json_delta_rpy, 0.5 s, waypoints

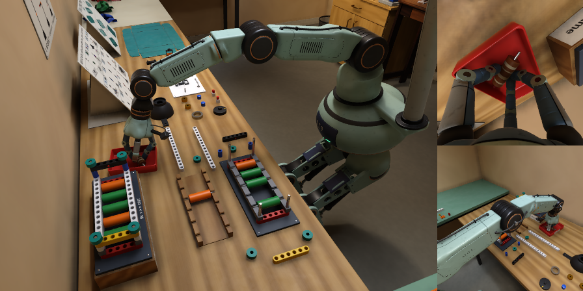R 738 37 20, 27 12 -96, 87 39 29, 14, tips 0 -27 147, 3 7 145, -8 7 144. Base. Camera 647 838 683, -17 -75 -64, -97 25 -3

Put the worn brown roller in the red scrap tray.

{"arm": {"position": {"x": -2.4, "y": -1.4, "z": 0.0}, "grip": 0.31, "thumb": {"thumb_x": 0.0, "thumb_y": -9.8, "thumb_z": 0.0}, "index": {"index_x": 22.4, "index_y": 8.5, "index_z": 0.1}, "middle": {"middle_x": -14.0, "middle_y": 6.8, "middle_z": 2.2}}, "base": {"forward": 0.1, "left": -0.5, "turn_left": 0.0}}
